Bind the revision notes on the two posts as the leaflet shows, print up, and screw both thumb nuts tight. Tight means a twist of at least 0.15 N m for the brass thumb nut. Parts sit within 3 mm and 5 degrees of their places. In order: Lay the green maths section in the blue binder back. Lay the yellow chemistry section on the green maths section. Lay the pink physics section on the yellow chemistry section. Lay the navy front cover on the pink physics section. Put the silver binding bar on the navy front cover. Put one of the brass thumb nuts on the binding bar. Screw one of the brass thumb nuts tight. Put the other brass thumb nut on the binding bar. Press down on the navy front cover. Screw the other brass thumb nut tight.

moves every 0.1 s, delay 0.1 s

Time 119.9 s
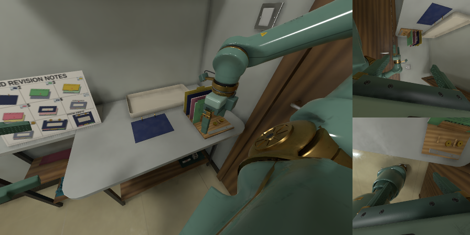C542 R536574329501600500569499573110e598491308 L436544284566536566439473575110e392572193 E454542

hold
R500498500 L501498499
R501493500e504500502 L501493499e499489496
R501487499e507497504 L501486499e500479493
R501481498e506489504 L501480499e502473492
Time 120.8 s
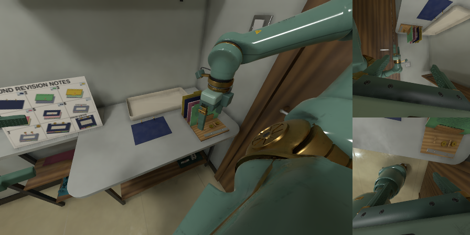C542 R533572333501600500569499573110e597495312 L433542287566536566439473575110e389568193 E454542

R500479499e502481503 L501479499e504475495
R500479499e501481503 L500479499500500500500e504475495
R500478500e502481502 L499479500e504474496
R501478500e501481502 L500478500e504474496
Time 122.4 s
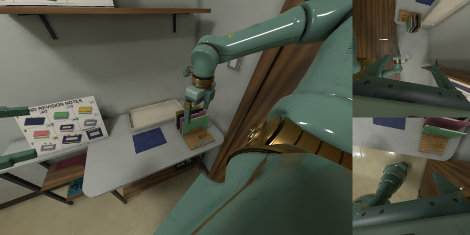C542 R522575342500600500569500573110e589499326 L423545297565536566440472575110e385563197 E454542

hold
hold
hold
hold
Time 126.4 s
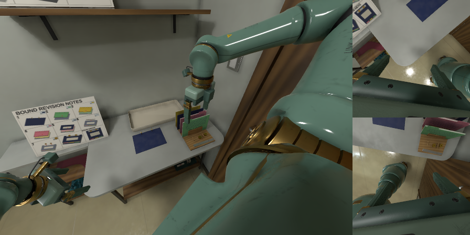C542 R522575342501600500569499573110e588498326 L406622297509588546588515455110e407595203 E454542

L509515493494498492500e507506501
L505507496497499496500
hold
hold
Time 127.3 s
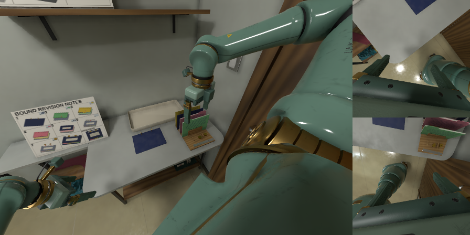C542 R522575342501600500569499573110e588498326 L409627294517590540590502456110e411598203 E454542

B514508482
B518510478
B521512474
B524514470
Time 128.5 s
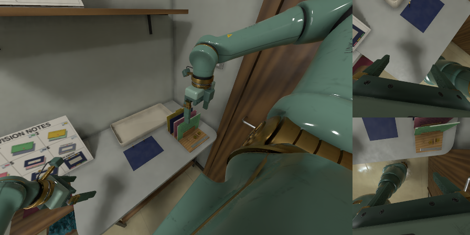C542 R522575342501600500569499573110e589498327 L409627294517590540590502456110e413598201 E454542

B531518462
B530517463
B529515465
B527514468
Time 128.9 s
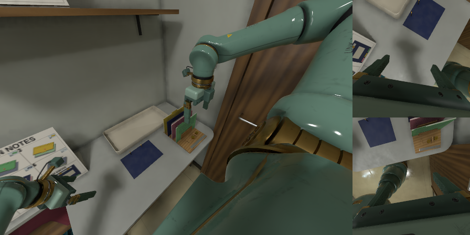C542 R522575342501600500569499573110e589498327 L409627294517590540590502456110e413598202 E454542

B524513471
B520512474
B517510478
B514508482
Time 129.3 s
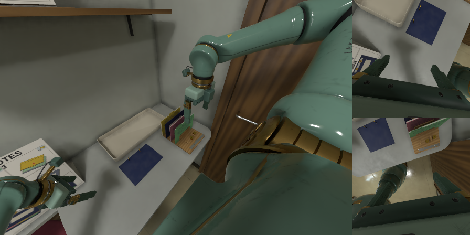C542 R522575342501600500569499573110e589498326 L409627294517590540590502456110e412598202 E454542

B511507487
B507505491
hold
hold
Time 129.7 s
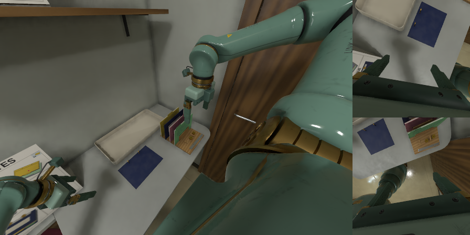C542 R522575342501600500569499573110e589498326 L409627294517590540590502456110e411598203 E454542

hold
hold
hold
hold
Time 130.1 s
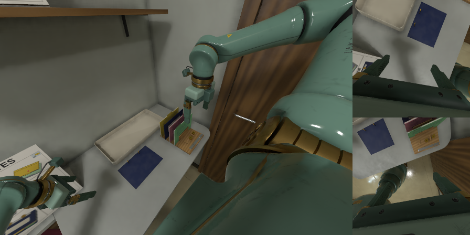C542 R522575342501600500569499573110e588498326 L409627294517590540590502456110e410598203 E454542

hold
hold
E513507
E536518
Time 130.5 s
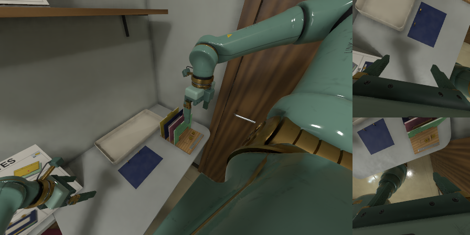C542 R522575342501600500569499573110e588498326 L409627294517590540590502456110e410598203 E454542

E557529
E561531
E544523
hold
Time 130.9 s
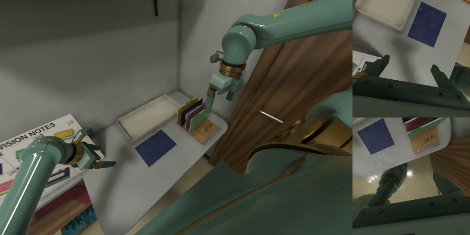C548 R545573337501600500582499557110e606496307 L424625314525590535578502438110e406596225 E466548

hold
hold
hold
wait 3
R499500500500500501500
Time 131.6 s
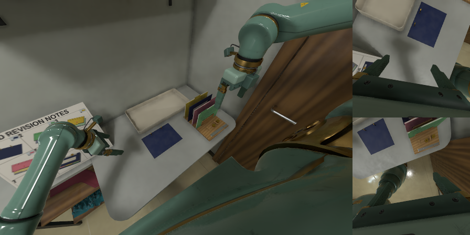C549 R550573335501600500585499552110e610496302 L429625318527590534575502434110e406596230 E469550

R495502501500501503500
R491504502500501505500
R485505503500502508500e503510506
R480506504499503511500e504514507
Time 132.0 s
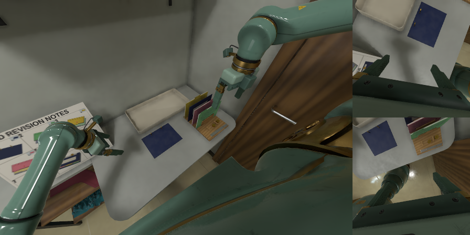C549 R548574336496600500586504551110e611498303 L429625318527590534575502434110e406596230 E469550

R475507505499504514500e506520509
R470507506498505517500e507525510
R465506507498507520500e507529511
R461505508497509523500e509534510
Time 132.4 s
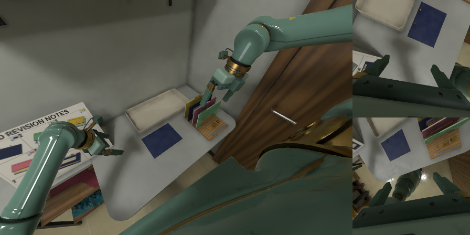C549 R536577338474597498586524545110e613505306 L429625318527590534575502434110e406596230 E469550

R458502509495511526500e508539510
R456498511493513529500e508544508
R455494514492515531500e504548508
R456491517490518532500e504552506
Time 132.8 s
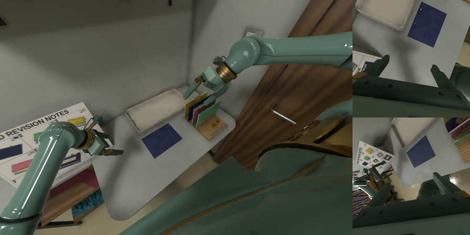C549 R518577342439580498576559528110e615521311 L429625318527590534575502434110e406596230 E469550

R460487521488520534500e501555502
R465483525485522536500e499558498
R473481530483524538500e495560494
R482483535480526539500e492563489
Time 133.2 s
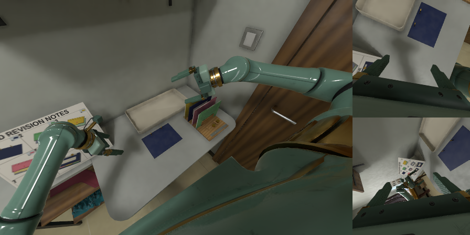C549 R502572351409542508541591494110e616544312 L429625318527590534575502434110e406596230 E469550

R494487540478528539500e489564483
R507493543476530539500e485564477
R520502545474532540500e481562471
R532513544473533541500e476559466
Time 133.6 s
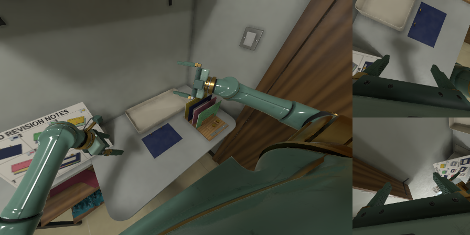C549 R501566368409496541478588458110e611570306 L429625318527590534575502434110e406596230 E469550

R545524543473536541500e472556462
R557531541475539541500e468550463
R567533538478541539500e465542468
R573530532481541536500e463534477
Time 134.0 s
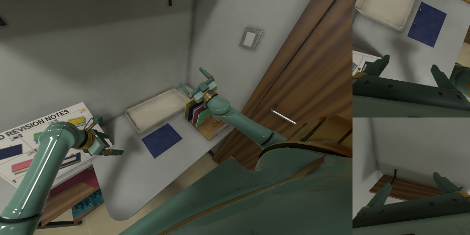C549 R521576387452477585415537462110e600594291 L429625318527590534575502434110e406596230 E469550

R574527525484541532500e464526488
R572526518485541529500e464520497
R565527510484538526500e464516504
R556529502483535523500e465512509
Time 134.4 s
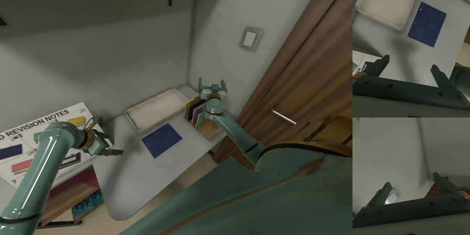C549 R552587398515492599402489514110e586605285 L429625318527590534575502434110e406596230 E469550

R546531495482532521500e466509512
R534532489480529519500e466506514
R522532485478525518500e467504515
R512531482478521517500e469501515
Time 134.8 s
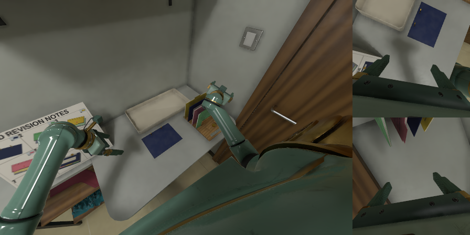C549 R570601396552528581424473559110e573609288 L429625318527590534575502434110e406596230 E469550

R503528480478517515500e471500515
R496524481478512514500e473498516
R490519483478508514500e475497516
R486514485480505513500e477495517
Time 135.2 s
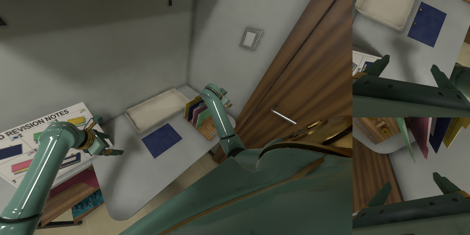C549 R571613388557561554444481581110e561609294 L429625318527590534575502434110e406596230 E469550

R484510488482502512500e480494516
R484505492484499511500e483492516
R484501494486497510500e486492515
R486499496488496509500e488493514
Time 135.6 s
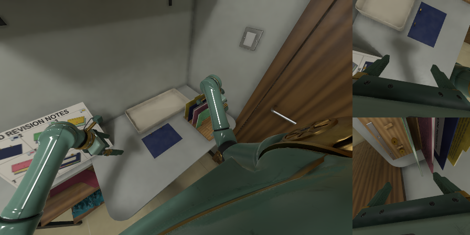C549 R565617384546581535447493585110e553607300 L429625318527590534575502434110e406596230 E469550

R488498498491495508500e490494512
R490497499493495506500e493494509
R492497499494496504500e495495508
R494497500496497504500e496496506
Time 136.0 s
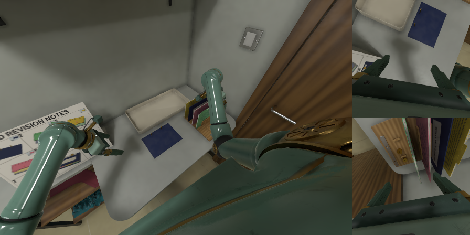C549 R560616383536589527442499581110e549604305 L429625318527590534575502434110e406596230 E469550

R496498500498498503500e497498504
R498498500499499501500
hold
hold
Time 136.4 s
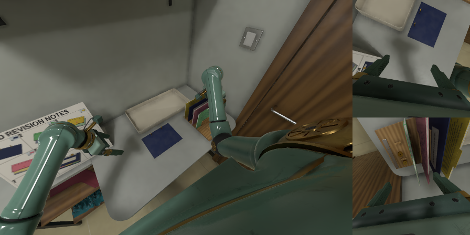C549 R558615383532591525440500580110e548603307 L429625318527590534575502434110e406596230 E469550

hold
R496504501500499500460
R493509502500499500460
R492511503500499500460
R493511503500499500460
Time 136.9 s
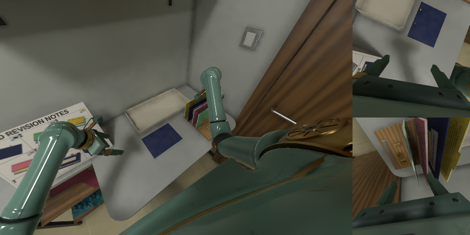C549 R557617384532591525439500579069e549603307 L429625318527590534575502434110e406596230 E469550

R493511503500498500500
R493512503
R496520502
R500529501
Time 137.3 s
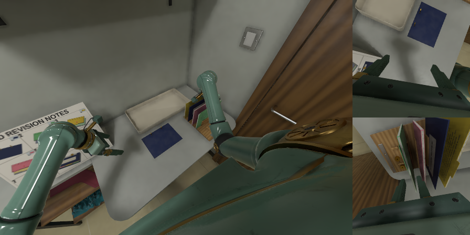C549 R554622385532591525438500578029e551603307 L429625318527590534575502434110e406596230 E469550

R503532501
R503530501
R502521500
R501512499
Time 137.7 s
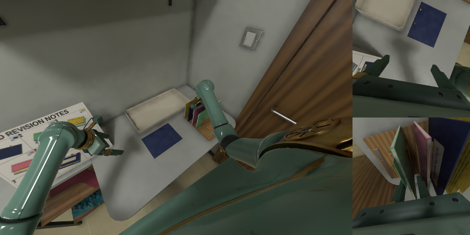C549 R554635386532591525438500578029e557604305 L429625318527590534575502434110e406596230 E469550

hold
hold
hold
R500500500500500500471
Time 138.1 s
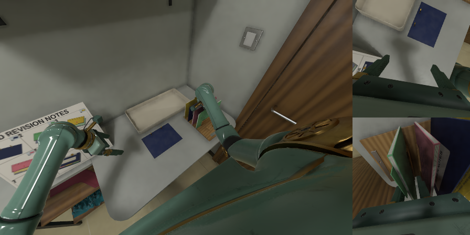C549 R554638386532591525438500578029e559604304 L429625318527590534575502434110e406596230 E469550

hold
hold
hold
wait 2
R500499500e508498502
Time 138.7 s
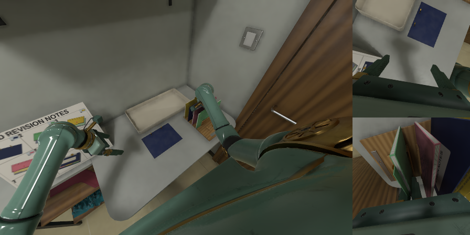C549 R554638386532591525438500578005e559604304 L429625318527590534575502434110e406596230 E469550

Re520494506
R500498501e528490509
Re530487511
R500498501501500500500e531484512
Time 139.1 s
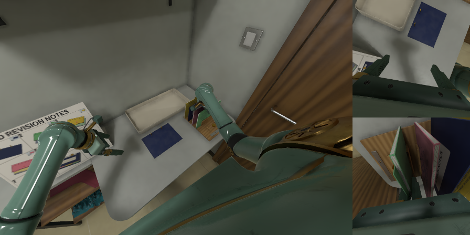C549 R554638386532591525438501578005e565602307 L429625318527590534575502434110e406596230 E469550

Re530481513
Re528479514
R500498501e525477515
R500498501501500501500e523475515
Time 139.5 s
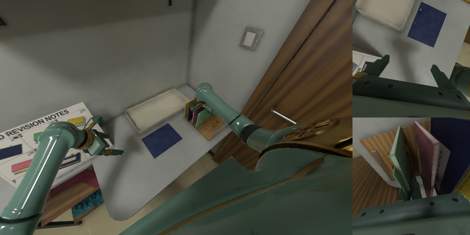C549 R554638386532591525438501578005e577595313 L429625318527590534575502434110e406596230 E469550

Re520474515
R500498502e517474515
Re514474515
R499495501e511476513
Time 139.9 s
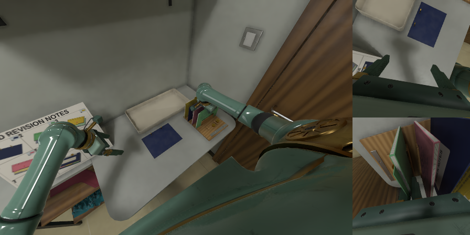C549 R554638386532591525438501578005e585584319 L429625318527590534575502434110e406596230 E469550

R500486501e509482508
R500474501
R499463500
R499458500
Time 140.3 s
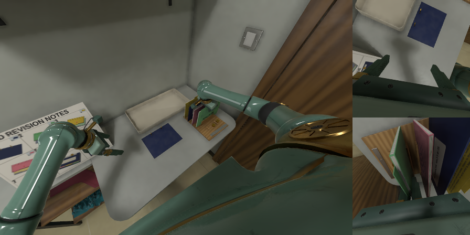C549 R554633386532592525438500578005e589576323 L429625318527590534575502434110e406596230 E469550

R498458499501500500500
R496463495501502501500e506482506
R493469489502506501500
R490475483503510502500
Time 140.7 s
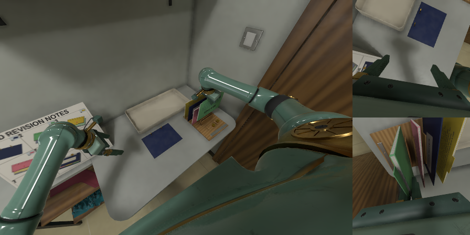C549 R553617385531591526439499579005e592569325 L429625318527590534575502434110e406596230 E469550

R486481478505514503500
R484485476506518505500
R483490475507521507500
R482495474509524509500
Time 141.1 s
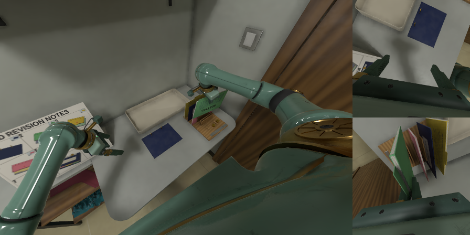C549 R548609376532591526456490589005e593565327 L429625318527590534575502434110e406596230 E469550

R481498474511527512500
R480501476511529515500
R480504478511529518500
R480506480512529521500
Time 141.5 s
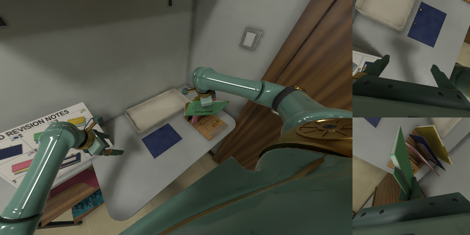C549 R540608366526592528495472596005e594564327 L429625318527590534575502434110e406596230 E469550

R481508482511528524500e511510488
R481510484510527526500e513512485
R481511487509526528500
R480511489507525530500
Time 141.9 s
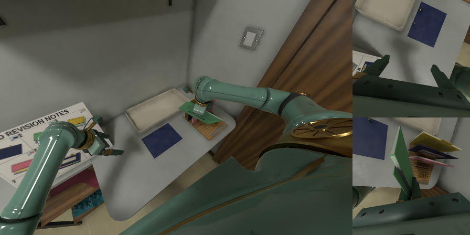C549 R532612358507593536545465582005e598567322 L429625318527590534575502434110e406596230 E469550

R481512490505524531500
R481513491503524532500
R481513492501523532500
R481514493498522533500
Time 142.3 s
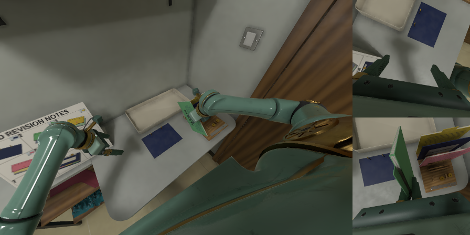C549 R524617353481587545582489556005e605569315 L429625318527590534575502434110e406596230 E469550

R482516493496521534500
R482517493494520534500
R482518493492519534500
R482519493490518534500
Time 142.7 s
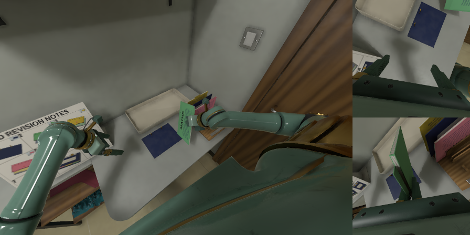C549 R515624351455574550589535527005e609575305 L429625318527590534575502434110e406596230 E469550

R482521492489516534500
R483522490488513533500
R484522489488509531500
R484522489490506529500
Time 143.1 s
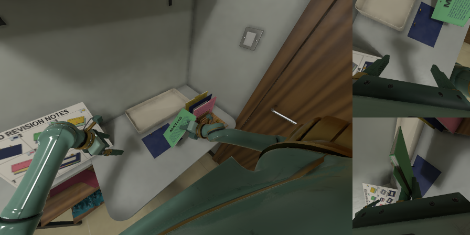C549 R507633347434555551564577499005e607588289 L429625318527590534575502434110e406596230 E469550

R484523489492503527500
R485523488494500523500
R487523488496499519500
R489521489498498515500
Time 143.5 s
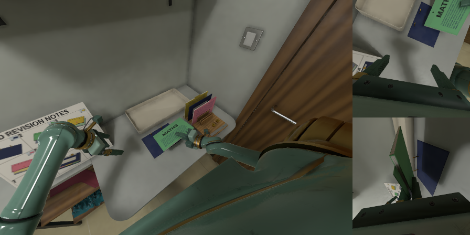C549 R500642343419533548529595485005e601597279 L429625318527590534575502434110e406596230 E469550

R491519490500498510500
R493515492501498506500
R495510495501498504500
R498505498501499502500
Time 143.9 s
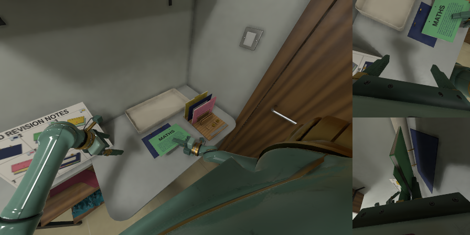C549 R496650339413519546513598484005e594602278 L429625318527590534575502434110e406596230 E469550

hold
R500500500
hold
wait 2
R495495503
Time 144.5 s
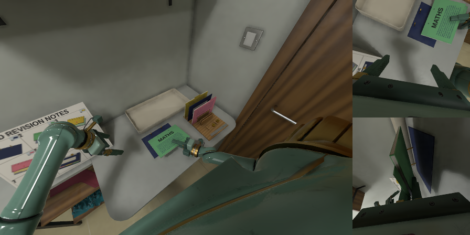C549 R496652339412517545512598485005e593603279 L429625318527590534575502434110e406596230 E469550

R490492507
R485494511
R482498513
R480501514
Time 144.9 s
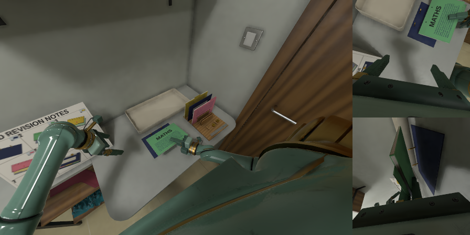C549 R492650342412517545512598485005e591603281 L429625318527590534575502434110e406596230 E469550

R479502514
R484503511
R490505506
R496506502
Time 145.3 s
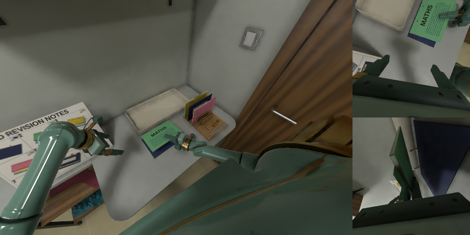C549 R484651347413517545512598485005e583606286 L429625318527590534575502434110e406596230 E469550

R499505501
R500505500
R500506500
R500506500
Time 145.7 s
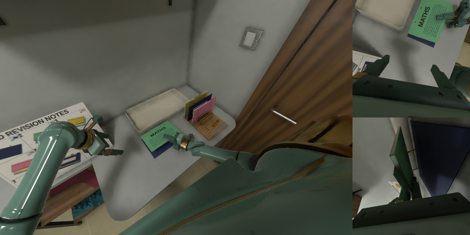C549 R483654348413517545512598485005e581607287 L429625318527590534575502434110e406596230 E469550

R500505500
hold
hold
hold
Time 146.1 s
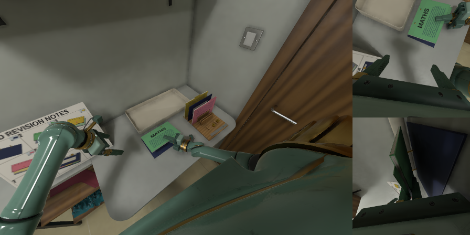C549 R483656348413517545512598485005e579607287 L429625318527590534575502434110e406596230 E469550

R500500499500500500517
hold
hold
hold
R501501500497500498510
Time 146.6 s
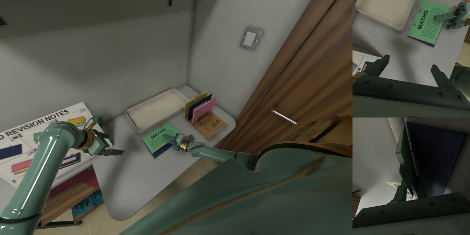C549 R482656348413518545512598485022e579607287 L429625318527590534575502434110e406596230 E469550

R501503499491499494500
R502504498486499489509
R505505495482500486500
R508505490480500484500
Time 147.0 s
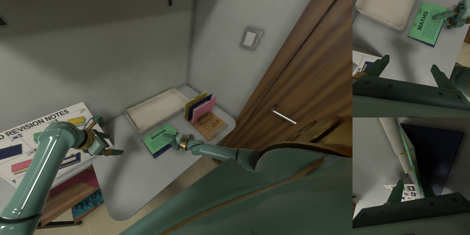C549 R483657348414530542520594474042e582605291 L429625318527590534575502434110e406596230 E469550

R511505485479499484500
R513504483481499485500e513475531
R515503482483500487500e510477526
R513497484488500490488
